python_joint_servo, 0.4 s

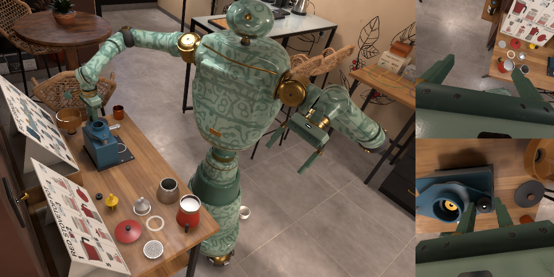R joints 62 81 -75 96 110 -89 -127, 388 -499 180, 0 0 -100, -21 -98 0, 36. L joints 9 79 30 136 123 -103 -119, 378 342 463, 62 -22 -75, -29 -96 4, 110. Torso joints 419. Base. Camera 1052 425 1005, -69 -35 -63, -54 83 14
right.servo_j([1.086, 1.414, -1.302, 1.678, 1.916, -1.551, -2.212])
right.gripper.move(0.036)
left.servo_j([0.160, 1.376, 0.532, 2.374, 2.146, -1.804, -2.084])
left.gripper.move(0.110)
torso.move(0.419)
base.move(0.000, 0.000, 0.000)

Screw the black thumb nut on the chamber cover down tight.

right.servo_j([1.085, 1.412, -1.302, 1.675, 1.915, -1.551, -2.209])
right.gripper.move(0.000)
left.servo_j([0.161, 1.378, 0.531, 2.374, 2.145, -1.802, -2.084])
